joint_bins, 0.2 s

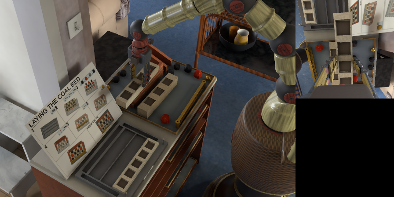R joints 2 21 24 82 -1 51 -76, 665 -29 181, 2 -2 -100, 97 -26 3, 53. Torso joints 219. Base. Camera 297 1135 1369, 18 -65 -73, -96 -28 1

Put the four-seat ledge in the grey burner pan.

112 124 132 134 126 120 145 84 128 128 128 128
